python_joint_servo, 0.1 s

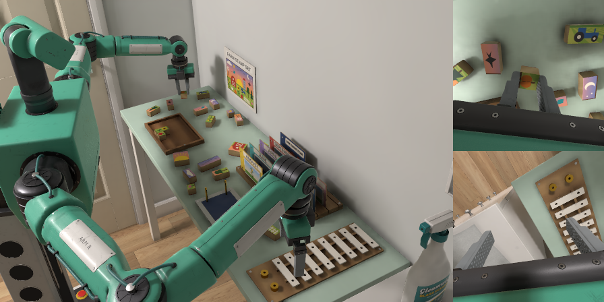R joints 90 60 -78 94 -89 102 -146, 601 -399 221, 0 0 -100, 0 100 0, 110. L joints 77 93 -87 85 91 -80 -105, 430 725 75, 0 0 -100, 99 -11 0, 26. Torso joints 566. Base. Camera 393 -1112 1004, 9 82 -57, 99 -15 -6
right.servo_j([1.571, 1.045, -1.353, 1.641, -1.556, 1.787, -2.544])
right.gripper.move(0.110)
left.servo_j([1.352, 1.626, -1.524, 1.483, 1.593, -1.394, -1.825])
left.gripper.move(0.026)
torso.move(0.566)
base.move(0.000, 0.000, 0.000)

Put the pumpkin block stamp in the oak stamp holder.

right.servo_j([1.574, 1.044, -1.352, 1.640, -1.554, 1.791, -2.544])
left.servo_j([1.360, 1.707, -1.517, 1.661, 1.581, -1.409, -1.642])
left.gripper.move(0.016)
torso.move(0.564)
